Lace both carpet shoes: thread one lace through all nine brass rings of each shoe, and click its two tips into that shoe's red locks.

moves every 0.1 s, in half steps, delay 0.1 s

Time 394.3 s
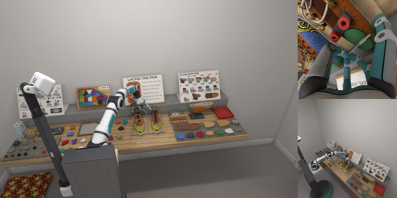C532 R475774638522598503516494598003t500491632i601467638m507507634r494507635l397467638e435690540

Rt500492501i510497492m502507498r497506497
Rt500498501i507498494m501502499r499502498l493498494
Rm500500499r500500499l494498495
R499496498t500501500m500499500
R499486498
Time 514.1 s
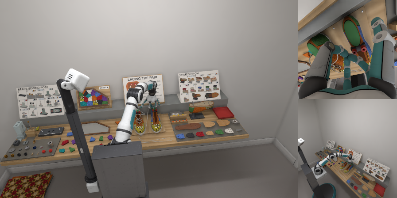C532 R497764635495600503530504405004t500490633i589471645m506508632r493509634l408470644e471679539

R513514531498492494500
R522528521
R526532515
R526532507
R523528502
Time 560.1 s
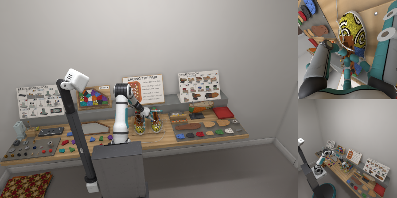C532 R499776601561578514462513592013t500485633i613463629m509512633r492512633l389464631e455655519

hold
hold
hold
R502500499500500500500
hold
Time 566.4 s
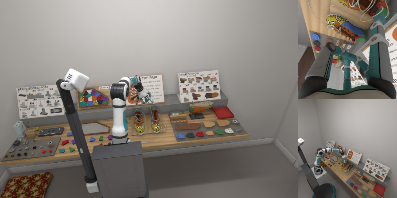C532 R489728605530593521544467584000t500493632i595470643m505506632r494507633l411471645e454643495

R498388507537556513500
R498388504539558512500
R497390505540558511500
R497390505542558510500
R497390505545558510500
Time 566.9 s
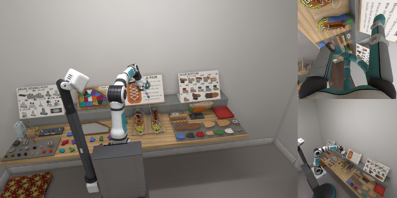C532 R488695608536586537584453528000t500493632i595470643m505506632r494507633l411471645e452640483

R497390505545556510500
R497396505545554510500
R498406507543548511500
R498420504539540509500
R500438503529530507500
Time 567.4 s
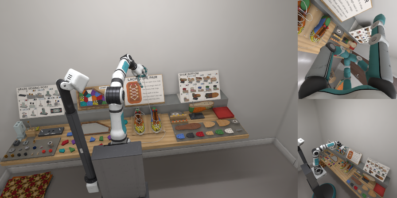C532 R487668610549572549587463468000t500493632i595470643m505506632r494507633l411471645e451640480

R500454500521522506500
R501472502514514504500m498499499r504494494
R502486499
hold
hold
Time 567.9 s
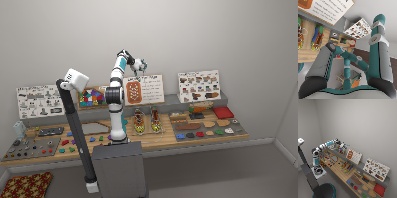C532 R487659611554567551582472451000t500493632i595470643m505506632r494507633l411471645e451640480

hold
hold
hold
hold
hold
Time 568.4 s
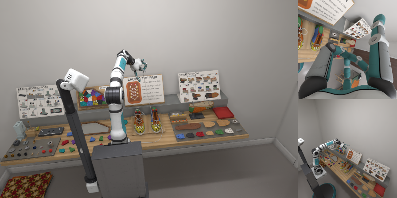C532 R487659611554567551582472451000t500493632i595470643m505506632r494507633l411471645e451640480

hold
hold
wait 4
R502500499t499505496m498500500r505494494
R501512502499502506500
R499526506500504513500
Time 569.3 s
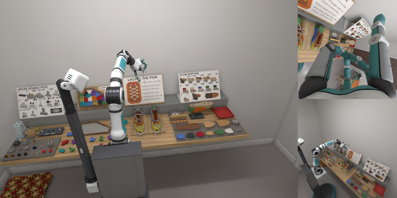C532 R487659611554567551582472451000t500493632i595470643m505506632r494507633l411471645e451640480

R500544510501506520500
R505558512500510526500
R507576518498514535500t499502498m500501500r504495494
R508588522498518541500
R509598524496524545500t499503498i505498496
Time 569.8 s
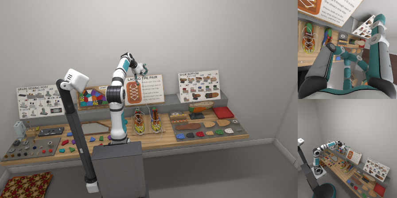C532 R487676615540579546582492443000t500493632i595470643m505506632r494507633l411471645e452641487

R508602522494526546500m499500500r504494494
R508602522491528546500t499504497m498499500
R509602524489528543500t499504497r505493494
R512602527491520539500t499504497
R515604527492508535500t499504497
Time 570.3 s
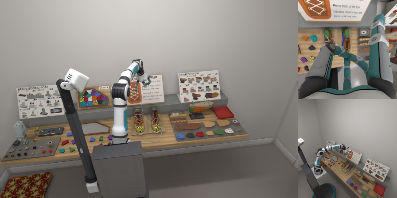C532 R488704622514594532563517424000t500493632i595469643m505506632r494507633l411471645e458647503

R517600527499492530500t499504497
R520600530506480526500m499500501r505494494
R522600533514468520500t499504497m499500500r505494493
R524600535521458516500t499504497r505493493
R524600535526454515500t499504497
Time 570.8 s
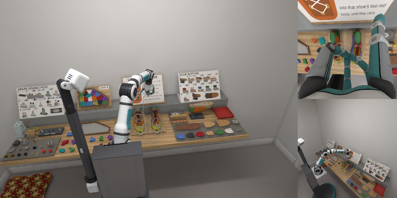C532 R492729630489594534566532432000t500493632i595469643m505506633r494507633l411471645e466653514

R525598536527454514500t499504497
R525596536529456510500
R525592534528462508500
R524580529519474505500
R525568524513486503500
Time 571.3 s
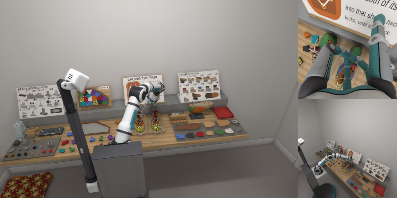C532 R498758641462581545581553474000t500493632i595469643m505506633r494507633l411471645e481671529

R523552515506494501500t499503498m499500501r505494493
R522542505t499503498
R522534498t499503498r504494494
R522528495t499503498r504495494
R518518493t499503498l499500500
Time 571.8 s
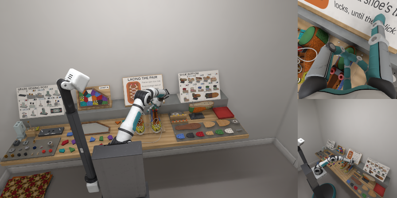C532 R505771644459579546582554479000t500493632i595469643m505506633r494507633l411471645e486680534

R513510494
hold
R502498496
R500496497
hold
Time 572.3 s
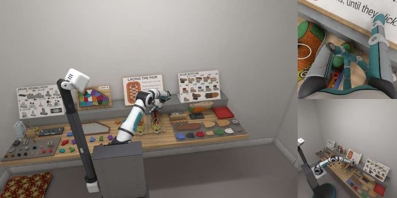C532 R507773643459579546582554479000t500493632i595469643m505506633r494507633l410471645e487681534

hold
hold
Rt500502498i504499497r503496495
Rt500501499i502499499r501498498
Rt500499500i501500500m501500500r500501500
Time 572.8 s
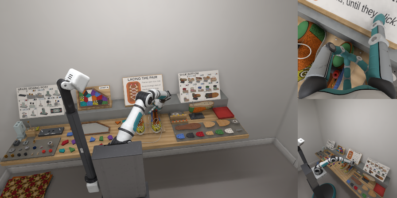C532 R508773643459579546582554479000t500493632i594469644m505506633r494507633l410471645e487681534

Rm501501500
Rt500499500r500501500
Rt500499500m501501500r499501500
Rt500496500i503499498m502503500r498502500l496499498
Rt500495500i508497495m503505500r497504499l490497494
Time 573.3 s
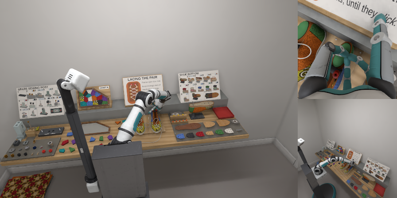C532 R508773643459579546582554479003t500491632i595469643m506507633r493509634l410471645e487681534

Ri509497493r499503499l487496492
Ri507497495l487496491
Rt500499500i510497492l489496492
R502490493l492497493
R507480489i507498494l494498495
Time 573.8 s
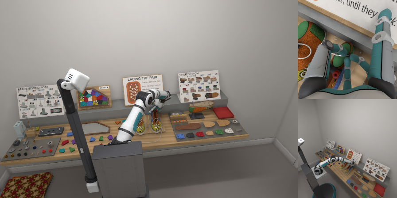C532 R508773643459579546582554479013t500486632i606465635m509512633r492512633l393465634e487680534

R507470489i504499496
R504468492497504500500i503499497l497499498
R499476496489512499500
R496486498482520500500
R494494499472530497500
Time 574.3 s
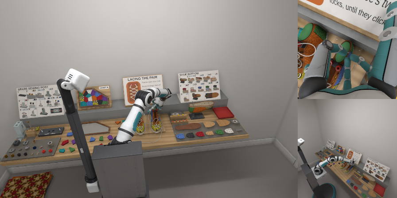C532 R509767642461581545581553474013t500486632i612464630m509512633r492512633l387463629e486677532

R494496499465540495500
R492496499462548492500
R489498499463550489500
R489498499468544490500
R490500498477536491500
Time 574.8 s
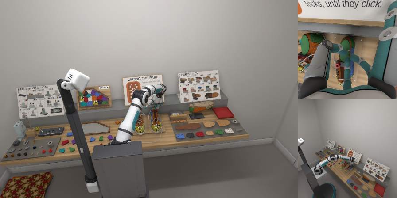C532 R507767642481594527562533429013t500486632i612464630m509512633r492512633l387463629e479678536

R492500496484526493500
R492498496486520493500
R492500496485524492500
R487502497483530488500
R482506497480536485500
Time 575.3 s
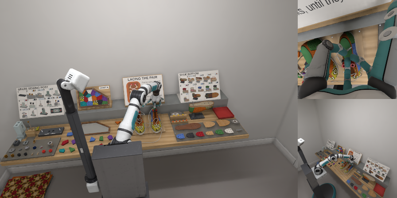C532 R506768641493599515544516411013t500486632i612464630m509512633r492512633l387463629e475681539

R480508498478540482500
R483508498480538483500
R487508497486530486500
R492510496491518489500
R495512497
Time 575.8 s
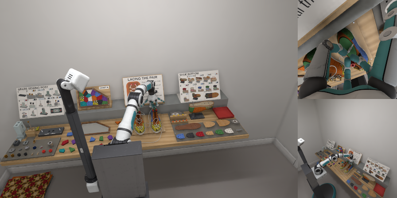C532 R502770640509600498514496401013t500486632i612464629m509512633r492512633l387463629e470688545

R497508497499502498500
R500502497
hold
hold
hold
R503506495500494503500
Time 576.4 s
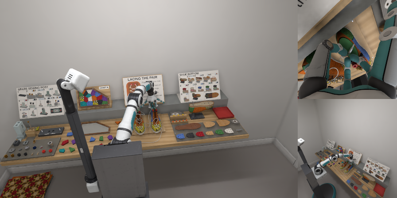C532 R502772640510599496512495401013t500486632i612464630m509512633r492512633l387463629e470689546

R506514492498490507500
R505518493
R502516496498498501500
R499508498
hold
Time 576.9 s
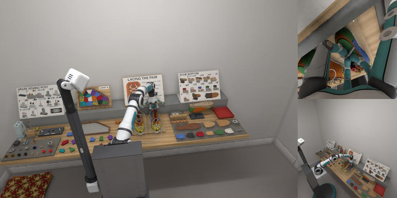C532 R503775639508600495517494402012t500486632i612464630m508511632r492512632l387463629e472691546

R499504498
Rt500499501
Rt500503500m498498501r501497500
Rt500504500m498497501r502496500
Rm498497501
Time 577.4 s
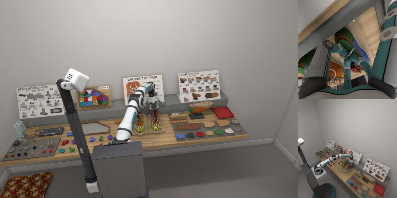C532 R503775640508600495517494402010t500488632i612464629m508510632r492511632l387463629e472691546

Rt500504501m498497501r503496500
Rt500504501m497497501
Rt500499500m500501501r503496500
Rt500498500r504495501
Rr505495502
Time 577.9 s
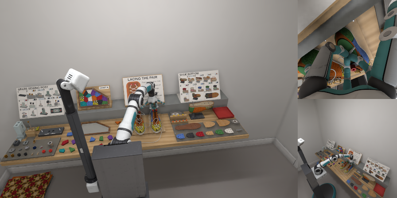C532 R503775640508600495517494402004t500490633i612464629m507508632r494507633l387463629e471691546

Rr505496501
Rr504497501
Rt500501499r501501500
Rt500504497i498501502m497499498r502499498l502500501
Rt500505496i494502505m496497497r503498497l505502505
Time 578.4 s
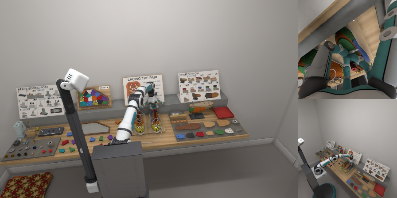C532 R502775639508600495517494402002t500488633i612464629m508509633r497502633l387463629e471691546

Rl506502505
R500500497i494502505m497498498l506502505
R500490497i494502505r503498498l508502506
R500480497i494502505l505501503
R500472497i494502504
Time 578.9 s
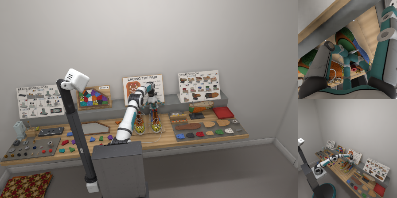C532 R502775640508600495517494402001t500489632i605466636m507508632r496503633l398467639e471691546

R500472497t500499500i510497492m499500501r501501501l486496488
R500474497m497498501
R500480497m496497500
Rm495496500
Rm495494501
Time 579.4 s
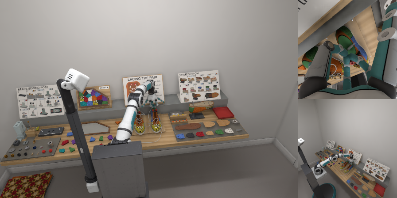C532 R503768639508600495517494402002t500488633i612464630m507508634r495503634l393465634e471689545

Rm494494500
Rm497497497
Rt500503498i499500501m496496494r505499498l496499497
Rt500505497i495501504m495495493r506497497l500499500
R499498498i494502505l504501503
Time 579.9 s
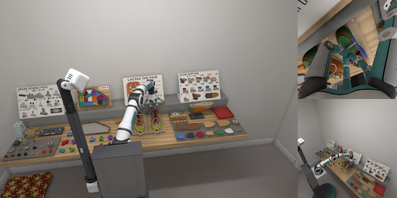C532 R503769639508600495517494402001t500489632i613464629m506505636r495502634l391465633e471689545

Rt500501499i494502505m495497496r504500499l507502506
Ri494502505m496498497r503500499l504502503
Ri494502505l502501502
Ri496501503l500500499
Ri499500500l501500500
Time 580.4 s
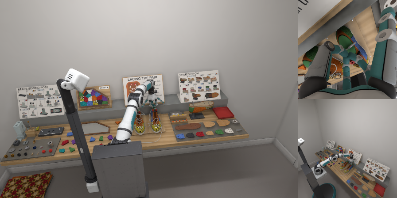C532 R502769640508600495517494402000t500489632i603467638m507504635r495501634l396466637e471689545

Ri501499499r503500499l500500499
Ri500500499l502501501
Ri499500500m497498497r502499499
R503504497502504499500t500501500i501500500m498499497r501501499l500500501
R507514499502510499500t500498500i506498496m500502497r498505499l495498497
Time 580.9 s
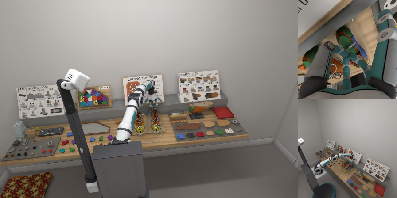C532 R503769640508600495517494402000t500489632i601467638m507504635r495501634l398467637e471689545

R508520501502512499500t500496501i509497493m503506498r495509500l491497493
R507524499503510497500i505498495m504507498r495509499l492497493
R506522498503506497500m503505500r497507500
R503516497i504499496m501503500l497499497
R500510497i503499498r500501500
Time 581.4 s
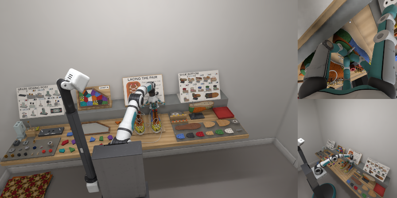C532 R505774640509600496509496400014t500486633i607465635m510511633r490511633l388464630e472690546

Rr501501500
Ri504499497m499500500
Rt500502500i504499496m498499500r501500501
Rt500504500m496497500r503497501
Rt500504500m496497500
Rt500504501m497497501r503497501
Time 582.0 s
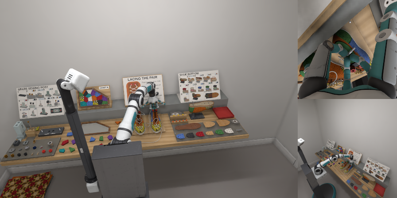C532 R504775640509600496509496400010t500488632i610464632m509511632r491510632l388463629e472691546

Rt500504501m497497501r503497501
Rt500499500m499500500r503497500
Rt500499499r504496501
Rt500499499r505495501
Rr505496502
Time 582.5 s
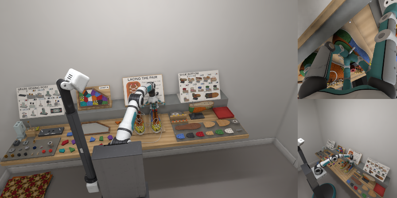C532 R504775640509600496509496400004t500490633i609464633m507508633r494506633l388463629e472691546

Rr504496501
Rr504497500
Rt500503498i503499497m497498498r502500498l501500501
Rt500506496i500500499m496497497r503499497l505502505
Ri496501503m496496497r503498497l506502505
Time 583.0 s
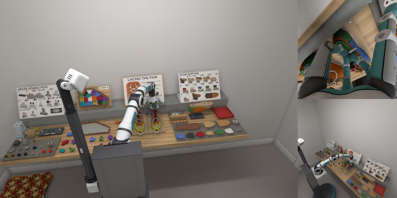C532 R504775640509600497509496400002t500488634i609464633m508509633r497502634l388463629e472691546

R500502497i495502504l506502505
R500494497i496501503l506502505
R500484497i498501501l506502505
R500474497l506502504
R500470497t500503497m497498497r503498498l505502503
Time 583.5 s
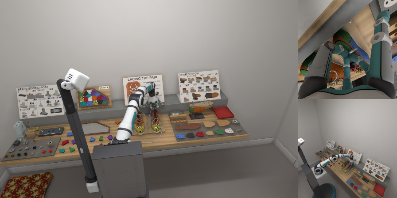C532 R504773640509600496509496400002t500490633i598468641m507509633r496503634l397467638e472690546

R500474497t500503498i506498496m498498498r503499499l501500501
R499478498i508497494l502500501
R499486498i508497494l500500499
Rl497499498
Ri505499496l498500498
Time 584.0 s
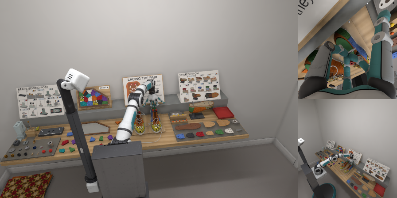C532 R504768640509600496509496400002t500489633i602467639m507509633r496503634l401468640e472689545

Rl499500499
Ri504499497l500500499
Rl499500500
hold
Ri501499499l501500501
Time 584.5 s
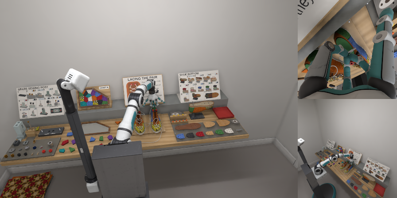C532 R504768640509600496509496400002t500489633i605466637m507509633r496503634l398467638e472689545

Rr503498498
R497502497498492501500
R497506497498484501500l501500500
R497510497498480501500i499501500l502501501
R496510495498478501500
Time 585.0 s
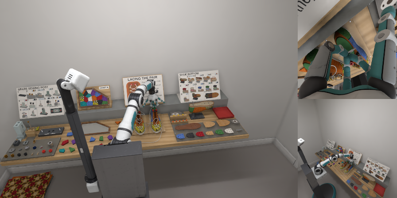C532 R504769640509600496516495401002t500489633i605465636m507509633r496503634l400467639e472689545

R495512497498478501500i498501502
R495510497498478501500i494502504l501500501
R495512497498482501500i495502504
R495512497498486501500i501500499
R493512495498492501500i506498496
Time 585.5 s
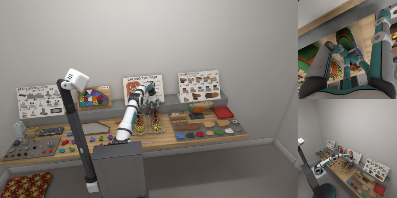C532 R503773640508600496535493406002t500489633i598469642m507509633r496503634l401468640e471690546

R493510495i508497494
R495506497t500502498i507498495m498499498r501500499l497499498
Rt500499499i505498496m500501499r498505499l491497493
Rt500497499i505498495m501503499r495509500l488496491
Rt500496500r495509500l489496491
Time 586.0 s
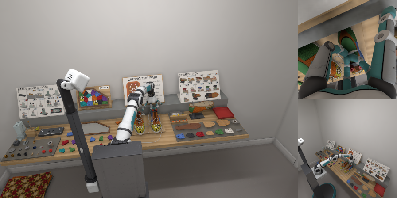C532 R502775639508600496537493407003t500489633i606466635m508509633r496504634l399467638e471690546

Rt500497500i504499497r497506499l493498494
Ri503499497r498505500
R500492497r499504500
R500486497i504499497r500504501l498499498
R497482497
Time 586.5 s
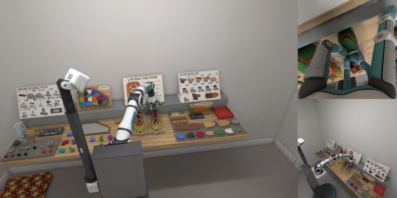C532 R501775639508600495537493407013t500485633i606465635m508512632r490511632l389464631e471690546

R497484497i504499497
R497490497i504499497r501502501l499500499
Ri504499496r501499500
Ri503499497
Ri503499497r500498500l498500498
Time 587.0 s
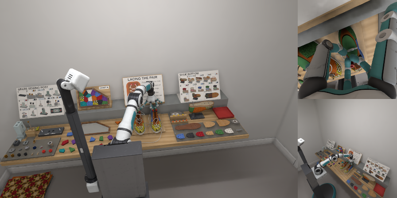C532 R501772639508600496537493407014t500485633i610465632m508512632r492513632l389464631e470689545

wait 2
Rl497499497
R500498497502502496500i503499497
R500498497504508492500
R500500497507514489500l498499498
R502502499507518486500
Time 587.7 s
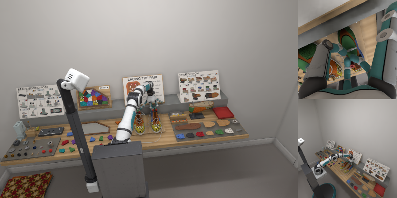C532 R501772639513599498531494405013t500485633i611464631m508512632r491512633l388464630e469686544

R502502499507520484500
R500502500509522482500
R502504499508518485500i502499498
R502506499506512492500
R502508499505508496500
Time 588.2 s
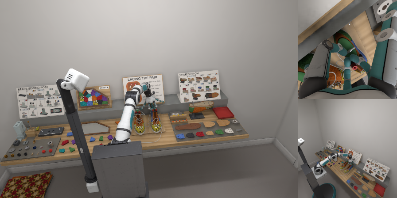C532 R502774640525597501514497401013t500485633i613464630m508512632r491512633l387463629e466683543

R500512497i500500499
R499510498
R499504498
hold
Rt500501500m500500501r500499501
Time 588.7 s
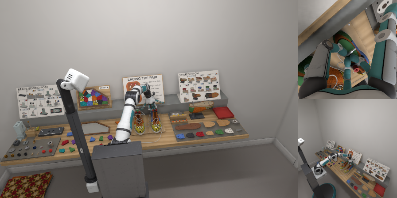C532 R502775640526597501513498401013t500485633i609465633m508511632r492512632l387463629e466684544

Rt500505500m498497501r502497501
hold
Rt500505500m497496501r502496501
Rt500505500m497496500r503496500
Rt500505500m496496500
Rt500500499m499500500r504496502
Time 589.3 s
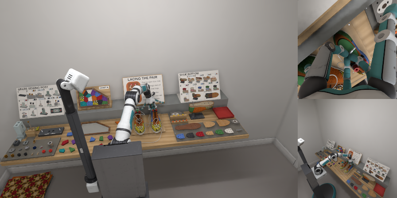C532 R502775640526597501513498401003t500492633i609465633m507508633r493507633l387463629e466684544

Rt500499499r505495501
Rr505495501
Rr505495499
Rt500502499m497499498r502500499l501500500
Rt500504497i503499497m496497497r503499497l502501502
